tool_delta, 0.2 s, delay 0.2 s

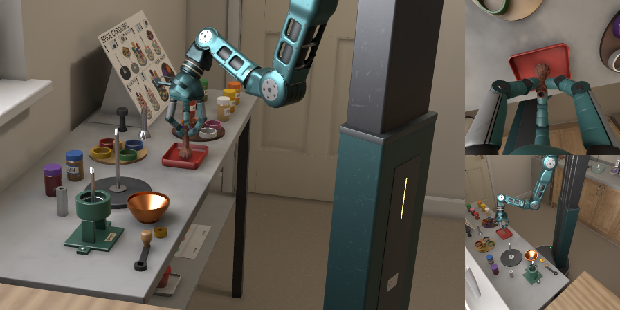R -98 692 1867, 0 100 0, 83 0 57, 10, tips 0 -15 150, 11 6 149, -11 6 150. Base. Camera 774, 1 38 93, 100 -4 0

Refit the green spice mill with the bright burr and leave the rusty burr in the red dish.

R500500509500500500497t500521487i478483482m522483482 B500500500
